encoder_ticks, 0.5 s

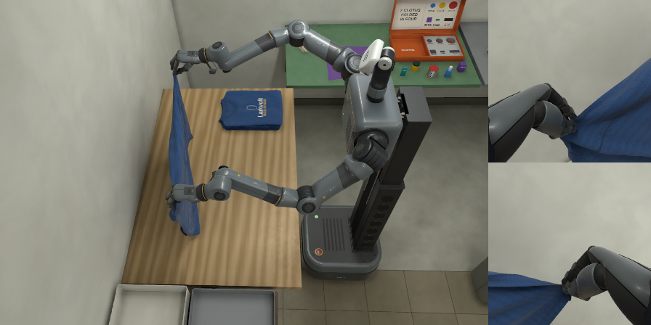R joints 93 60 -97 70 29 -23 86, 856 -245 547, 62 2 -79, 79 2 62, 0, tips 15 40 124, 24 50 125, 6 52 125, -13 47 121. L joints 42 22 1 75 13 -47 10, 809 327 410, 54 1 -84, -84 -2 -54, 0, tips 16 -38 125, 24 -54 125, 6 -52 127, -13 -48 121. Torso joints 815. Base. Camera 443 1104 1758, 6 -58 -81, -100 -4 -5
3101,2728,947,2848,2377,1782,3025,0,15,40,124,24,50,125,6,52,125,-13,47,121,2520,2301,2055,2903,2195,1510,2162,0,16,-38,125,24,-54,125,6,-52,127,-13,-48,121,815,0,0,2048

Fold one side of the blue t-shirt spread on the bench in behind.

3090,2687,951,2783,2384,1806,3017,0,21,71,110,22,32,116,6,42,120,-12,47,121,2515,2300,2055,2908,2194,1511,2162,0,21,-70,110,23,-35,117,6,-39,120,-13,-48,121,815,0,0,2048
